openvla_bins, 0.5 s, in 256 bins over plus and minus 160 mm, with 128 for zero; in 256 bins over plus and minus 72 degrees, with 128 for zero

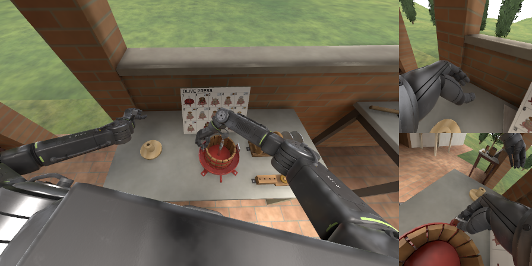R 17 69 689, -1 76 64, -100 -1 0, 6, tips 13 28 105, 21 45 106, 5 47 105, -8 36 47, -18 35 43. L -282 -93 655, 43 -15 89, 79 55 -28, 26, tips 13 -20 104, 18 -59 106, 4 -58 105, -10 -59 102, -23 -60 91. Base. Camera 774, 0 -55 -83

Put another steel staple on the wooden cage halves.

133 115 106 128 130 134 53 128 124 128 127 136 128 128 133 128 128 127 131 128 127 130 128 128 128 128 128 128 83 128 128 128 128 128 128 128 128 128 128 128 128 128 128 128 128 128 128
